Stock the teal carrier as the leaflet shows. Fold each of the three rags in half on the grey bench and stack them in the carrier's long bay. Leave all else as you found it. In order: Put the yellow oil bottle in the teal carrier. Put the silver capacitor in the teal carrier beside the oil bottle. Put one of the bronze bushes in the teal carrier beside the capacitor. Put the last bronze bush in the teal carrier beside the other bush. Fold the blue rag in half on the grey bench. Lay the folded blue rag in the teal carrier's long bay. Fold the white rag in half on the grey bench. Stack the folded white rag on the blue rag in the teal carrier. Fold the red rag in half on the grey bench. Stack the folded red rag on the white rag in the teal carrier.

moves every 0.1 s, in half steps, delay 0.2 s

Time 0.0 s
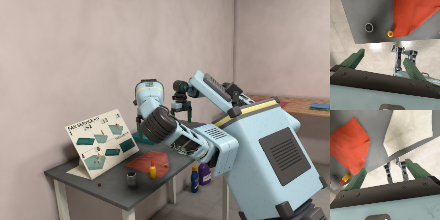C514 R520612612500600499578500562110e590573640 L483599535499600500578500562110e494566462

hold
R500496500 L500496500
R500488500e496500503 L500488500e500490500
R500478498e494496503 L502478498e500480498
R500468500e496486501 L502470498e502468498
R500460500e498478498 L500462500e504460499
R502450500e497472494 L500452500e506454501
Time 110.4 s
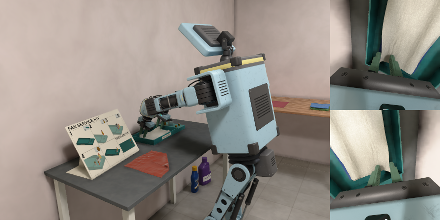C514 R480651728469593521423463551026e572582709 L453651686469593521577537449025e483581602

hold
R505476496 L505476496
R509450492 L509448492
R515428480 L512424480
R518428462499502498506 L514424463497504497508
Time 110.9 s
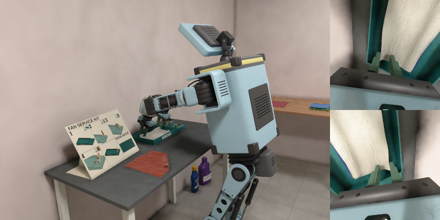C514 R482644727469593521423463551026e574580712 L454644685469593521577537449025e480578600

R518448436492510494500e503470513 L508442434491510489500
R516476412487516487507 L504466411484518484508
R516496399484518484500 L501484398482520481500e460480419
R514502398486518486505 L500490393482520481506e465482417
R516506399486516486500 L501492391483520483500e473486416
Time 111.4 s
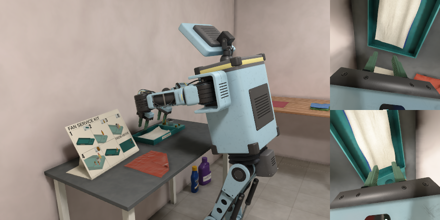C514 R486635709478596516426473561037e574574714 L456632667480597515574525438040e469571582

R514508398487516487505 L502494392483522483505e478490420
R513506396489516486500 L501494401485520481500
R514508398487516485505 L500496409486518483500
R512504407487516487500 L500494430488512489500
R511506419488514489500 L500496453491508492500
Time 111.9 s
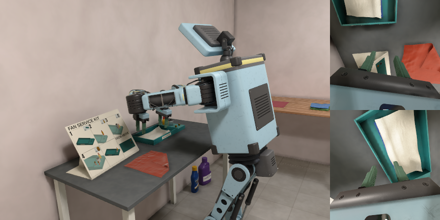C514 R490636681492599507434490574052e566577705 L456630639496600504563506423051e463568561

R509504438491510492500 L502500477
R505502459493506495500 L501500494499502498503
R503502479
hold
R500500500
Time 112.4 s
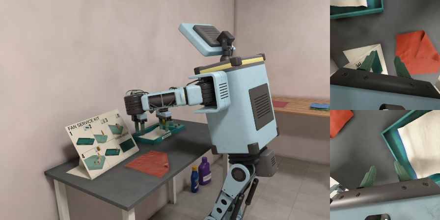C514 R492637666499600500440500580052e562580700 L456630633500600500560500420054e463567557

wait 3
B500500504
B501502516
B501503533
B501505548
B501506560
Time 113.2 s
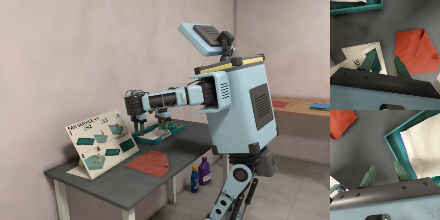C514 R487637659499600499435500576052e557580698 L453630624500600500565500424054e464567551

B501507565
B501507566
B501506561
B501505552
B501504539
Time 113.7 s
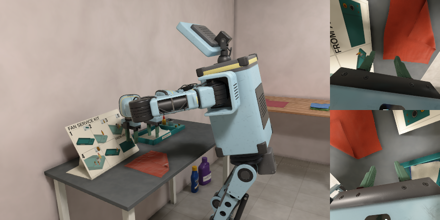C514 R474637633500600500420500560052e532580685 L448630591500600500580500440054e476567520

B501502522
hold
hold
hold
hold
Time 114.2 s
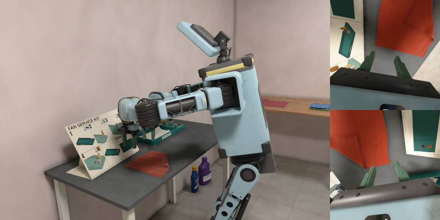C514 R470637623500600500416500554052e524580680 L448630580500600500584500446054e481567511

hold
hold
hold
R503522503 L495522504
R506540506 L490544508
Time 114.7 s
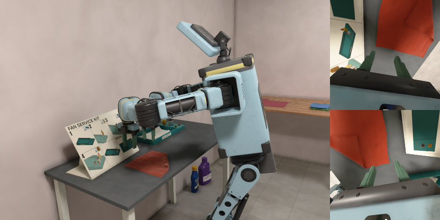C514 R471637624500600499416500554052e524580680 L448630580500600500584500446054e481567511

R504544507502502499500 L487562511
R502534506 L486562513500502500500
R503520501 L489552510
L494536508
L497518503
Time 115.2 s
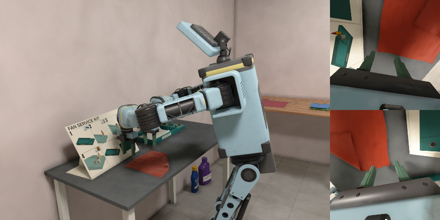C514 R472646625500600500416500554052e526585680 L445644583500600500584500446054e481574517

R500500500
hold
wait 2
R501510502 L497512503
R503528501499500498500 L492534509500498500500
R503542503499502498500 L492550509499496498500
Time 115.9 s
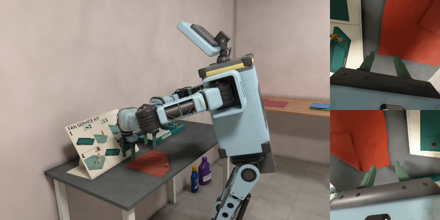C514 R472647625500600500416500554052e526585679 L444647583500600500584500446054e481576518

R503546503 L496548506
R503542501 L497536503
R502536499 L500522500
R500526500 L500510500
R500516500 L500508500
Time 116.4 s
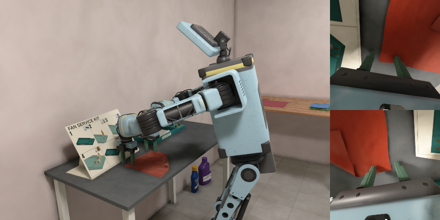C514 R472658625501600500417500555052e528590678 L443658585501600500585499447054e482582523

R500512500 L500510500
L500510500
R501510497500500500491 L501510497500500500489
R507508496 L507510496
R505508496501502504488 L509510495503500501481
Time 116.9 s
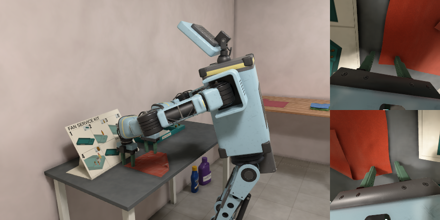C514 R472659625501600499416501555051e528591677 L443658585500600500585499447054e482582523

R506506494 L507508496
R503506497501500502490 L505508496501500502490
R508506493 L508508493
R507506496501500502490 L506506494503500501490
R510506492501500502490 L510506492503500501490
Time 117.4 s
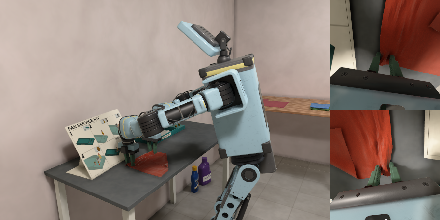C514 R475659623501600499416501555023e528591678 L446658583501600499585499447022e482582520

R507506496501502502494 L508508493501500502494
R510506492500500500494 L512508492500500500494
R509508495 L510508492
R509508495
hold
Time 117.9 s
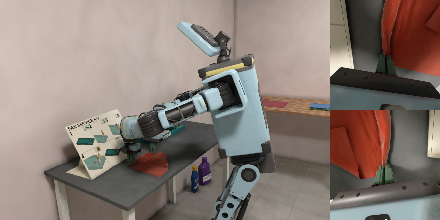C514 R477659622500600500417500555004e529592678 L448658582499600501585501447004e483582517

hold
hold
R508484497 L507486496
R508458499 L506460498
R501428510500502500495 L501428508500500500495
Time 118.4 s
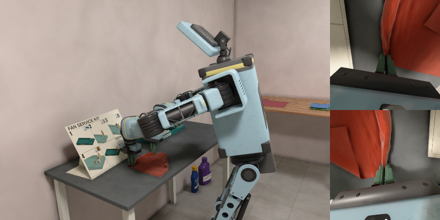C514 R478658622500600500416501555003e529592679 L449658581500600500585500447003e483582516

R500414519 L502414518499502498500
R503408528 L503408527
R503402533 L502402531e485454518
R503398533499502498500e497446535 L505400532498502501500e486450522
R503398533 L505398532e488452525
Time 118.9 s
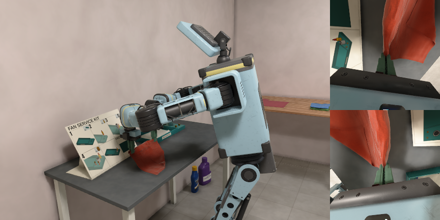C514 R478635627500600499417500555002e528582687 L449634587501600500584500446002e480572517

R503398533502502499500 L505398532499502498500e490454527
R505402532 L504402530499502498500e491456529
R504404530e502432525 L502406531e493456530
R503414528e504420524 L503416527500502500500e495458529
R501434523e504430518 L503434520
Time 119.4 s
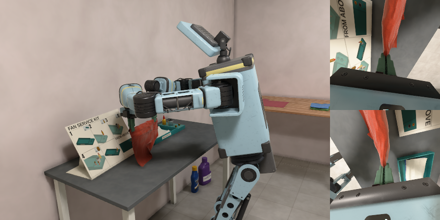C514 R479607636500600500417500556002e528566695 L451607595501600500583499445002e478559524

R501458516499502498500e504458511 L503458514499502498500
R500480506e501482504 L500482506
R499492503 L497492503
hold
hold
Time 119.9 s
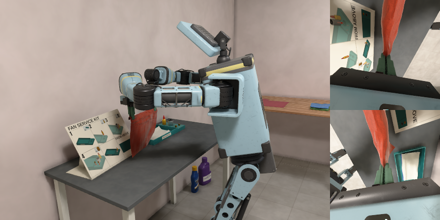C514 R480596640501600500418501557002e529555698 L451596599501600499583498444002e477554528

hold
hold
hold
hold
hold
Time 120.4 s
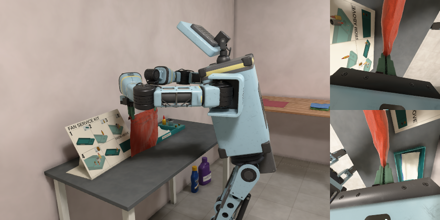C514 R480596640501600500418501557002e529555698 L451596599501600499583499444002e477554528

hold
hold
hold
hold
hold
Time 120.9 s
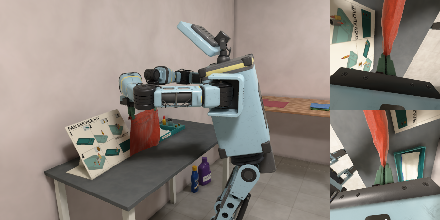C514 R480596640501600500418501557002e529555698 L451596599501600499583499444002e477554528

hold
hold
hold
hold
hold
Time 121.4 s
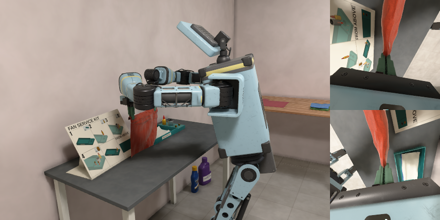C514 R480596640501600500418501557002e529555698 L451596599501600499583499444002e477554528

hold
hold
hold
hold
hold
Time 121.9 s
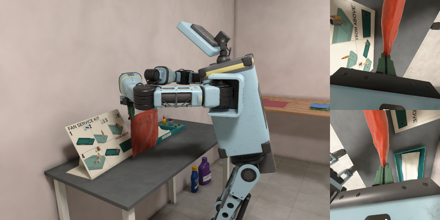C514 R480596640501600500418501557002e529555698 L451597599501600499583499444002e477554528

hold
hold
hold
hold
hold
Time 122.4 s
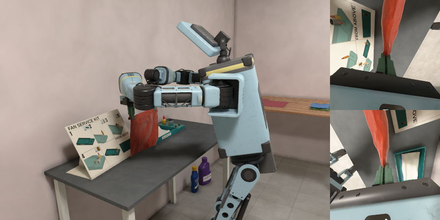C514 R480596640501600500418501557002e529555698 L451597599501600499583499444002e477554528

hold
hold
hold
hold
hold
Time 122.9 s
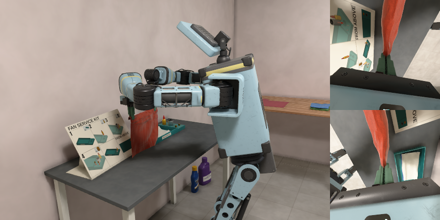C514 R480596640501600500418501557002e529555698 L451597599501600499583499444002e477554528

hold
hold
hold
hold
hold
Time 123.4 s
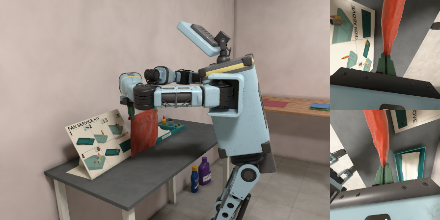C514 R480596640501600500418501557002e529555698 L451597599501600499583499444002e477554528

R504502499 L503504497
R517518488 L517516488501500502500
R534534476 L536534475
R552550466 L553550463501500502500
R564560457501498502500 L565560455
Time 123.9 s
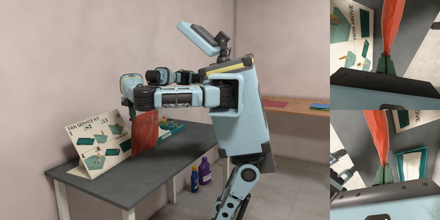C514 R483600637501600500418501557002e529558698 L455600596500600500583500444002e478556524

R571566453 L571562453
R572564450 L571562453500500500500
R572562450 L570562451e521524442
R572560450e496534482 L572562450e523522444
R572560450e494534477 L572560450
